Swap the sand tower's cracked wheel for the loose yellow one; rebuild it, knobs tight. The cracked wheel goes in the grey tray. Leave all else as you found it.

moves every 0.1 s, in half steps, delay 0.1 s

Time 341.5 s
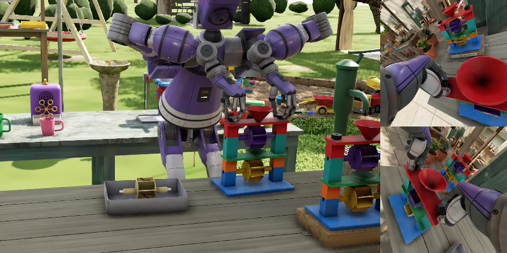C514 R542601682499600500571500430019t514526624i524560625m506561625r490540563e453535709 L584601698500600500426500567019t516471624i524438626m506436625r490460560e626533759

R500500500500588500500m500491497r500500497e566470490 L500500500500590500500t500482494i499509497m500507497e561518566
R502500500500592500500t503515496i498491497m500493497r500500497 L500500500500594502500r500499498
R502500500500590500500t504517495m500492496 L502500500500594502500e549528562
R502500502500584500500t504518495i498491497m500491496r500501498 L502500500500588502500i498509497r500499499
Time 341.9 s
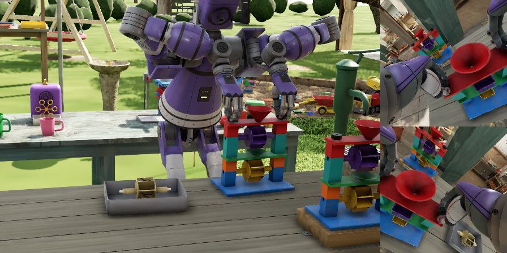C514 R542601682500600500516500401019t513526624i524559625m506561625r490540559e467530707 L584602698500600501481499598019t516471624i524438625m506436625r490458557e637538772

R504500503500576500500e577484498 L500498498498578502500
R504500501500566500500 L500498498498566502500
R504500501500552500500t503511498i499494498m499494498 L500498498498552500500t500489497i499506498m500505498
R502500502502536500500t501503500i500499500m500498500 L498498500500538500500t501497500i500501500m500501500
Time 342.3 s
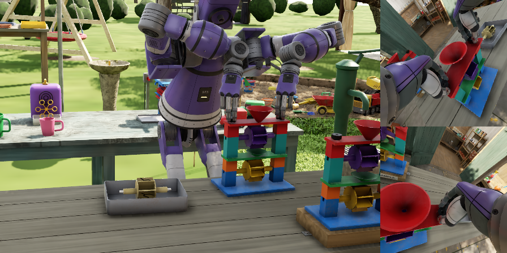C514 R542601681500600500467500406019t513526624i524560625m507561625r490541557e480529706 L584602698500600500532500595019t515471624i524438625m506436625r490458556e641542778

R502500502502522500500t500499500i500501500m500501500 L498498500500524500500t501500500i500499500m500499500e502502502
R502500502502510500500t501499500i500501500 L500498500500512500500t501501500i500498500m500498500
Rt501498499i500502499m500502499 L500500500i500497500m500498500
Rt501497500i500502500 Lt500501499i500497500m500497500
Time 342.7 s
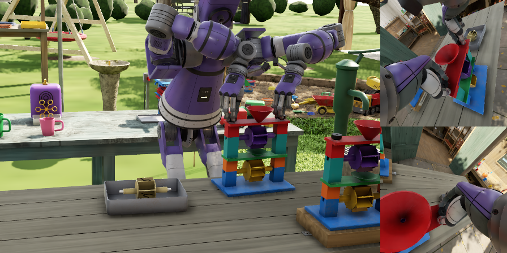C514 R542601682500600500454500411023t513524624i524562626m507563626r490541557e483529706 L584601698500600500546500589023t516474625i524437625m506434625r490458556e641542778

R502500500500500500500t501494500i500510500m500509500r500499503 Lt500506499i500491500m500493500r500501502
Rt501494501i500514500m500512500r500499505 L500500500500498500500t500508500i500491500m500493500r500501505
R500500502500494500500t501498501i500509500m500509500r500499506 L500500500500492500500t500506500r500501505
R500502502500486500500m500503500r500500505 L500500500500484500500t499502500r500501506
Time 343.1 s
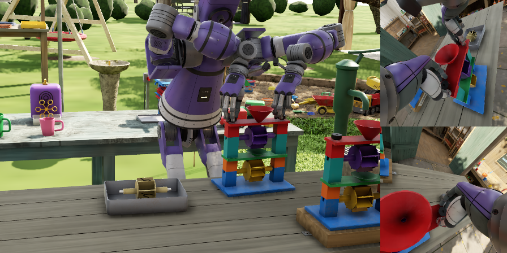C514 R542601682500600500454500411040t514518624i524573625m507574625r490540561e483529706 L584601698500600500545500589037t516480624i524428625m506427625r490459560e641542778

R500500502500472500500t501502500m500499500r500500504 L500500500500470500500r500501505
R502500502500456500500i500499500e465496503 L500500502500456500500
R500500500500442500500 L500500502500440500500
R498500500500430500500 L498500500500428500500r500500501e478474472
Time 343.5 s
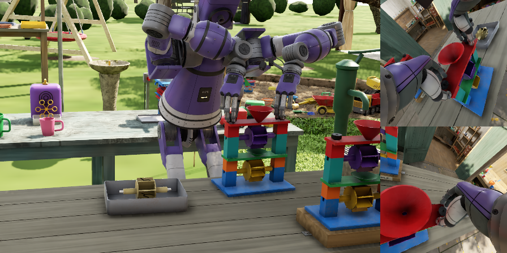C514 R543601682500600500477500403039t515520625i524574626m507574625r490540566e476529707 L584601698500600500522500597039t515481624i524426625m506426625r490460565e639540776

R498500500500422500500 L498500498500418500500
R500500500500414498500t500502500i500497500m500498500e418516507 L498500500502412500500t500498500i500502500m500502500e456470447
R500500500500412498500t500505500i500495500m500495500 L498502500502408500500t500496500i500505500m500504500
R498498500500412500500t500505500i500495500 L500500500500406500500m500504500e439474434
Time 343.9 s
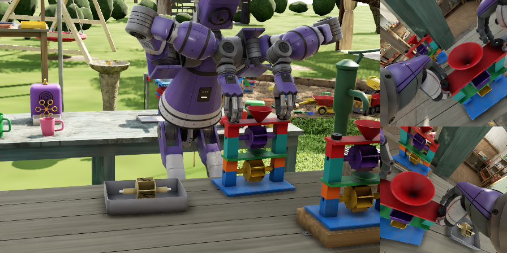C514 R543601682500600500533500406036t515521625i524572626m507573625r490540566e460532708 L584601698499600500464500593037t515480624i524427625m506427625r490460566e631534766

R498500500500418500500t500505500i500494500m500495500 L500500500500412500500t500497500i500505500m500504500
R500500498500422498500t500505500i500494500m500495500 L500500500500416500500t500497500i500505500m500504500
R500502498500432498500t500505500i500494500m500495500 L500502500502430500500t500497500i500505500m500504500e449492454
R500500498500444500500t500500499i500494500m500495500 L498502500502442498500t500497500i500505500m500504500
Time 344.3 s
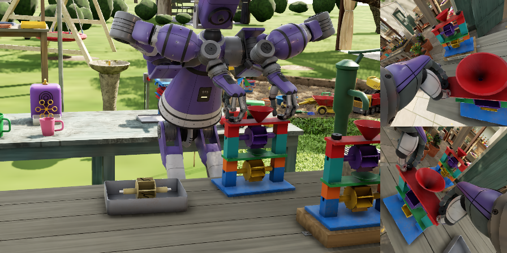C514 R542601682500600500579500439024t515526625i524565626m507566625r490540566e450537709 L584601698499600499417500556027t515476624i524434625m506433625r490460566e620532755

R500500498500460500500i500499500m500495500 L500500500502458498500t500497500i500501500m500499500
R500500500500474500500t499505499i499497499m500499499 L500502502500474500500t500497501i500499500m500499500
R500500500500494500500t500514497i499495498m500498498r500500498e498498502 L500500502500494500500t500497500
R500500500500510500500t501520495i498491497m499495497r500500497e504488503 L500500500500512500500t500496500
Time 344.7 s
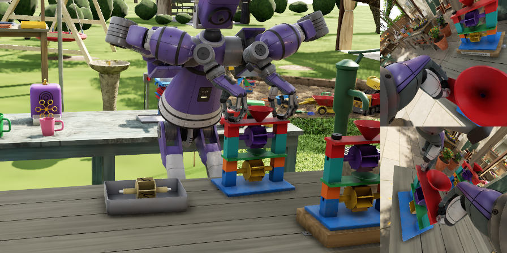C514 R542601682500600500592500461022t516526624i524563626m506563625r490540566e449540709 L584601698500600500405500532023t515473625i524435625m506433625r490460566e616532751

R500500500500528500500e510480504 L500500500500530500500t500495500
R500500500500544500500t501514497i499493498m500495499r500500497 L500500500500546500500t500498500i499502500m500501500
R500500500500560502500r500500497e519486497 L502500500500562500500t500492498i499505499m500504499r500500498
R502500500500570500500t502513497m500495498r500500497 L502500500500572500500t501485495i499508497m500508497r500500497
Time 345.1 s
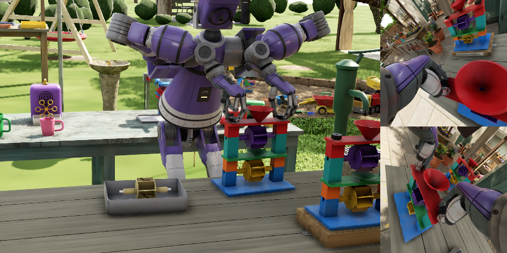C514 R542601682500600500581500441019t514529624i524563626m506564625r490540562e451536709 L584601698500600500416500554021t516470625i524435626m506433625r490460566e622532756

R502500500500584500500i498492497m500494497r500500497 L502500500500584500500t500482494i499509497m500508497r500500497e558512558
R502500500500590500500t503516495i498491497m500493497r500501497 L502500500500590500500r500500497
R502500500500592500500t503517495i498490497m500492497 L502498500500594502500t500482494i499508498m500508497r500500497e560522570
R502500500500592500500t503518494r500501498 L502498500500594502500r500500497
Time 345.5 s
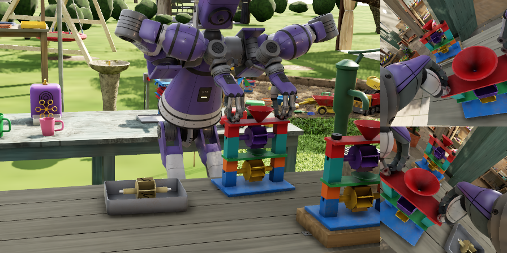C514 R542601682500600500534500406019t514529624i524563625m506564625r490541558e463532707 L584602698500600501460499592018t517469624i524437625m506434625r490460562e633535768

R500500500500588500500r499501499 L502498498498590502500r500500497
R500500500500580500500t503515496i498492498m500493498 L502500498498582502500t499486496i499507498m500507498e530524541
R500500500500568500500t501505499i499497499m500497499r500500501 L500498498498572502500t500495498i499502499m500503499r500500501
R500500500500558500500t500499500i500501500m500501500 L500498498498560500500t500501500i500499500m500499500
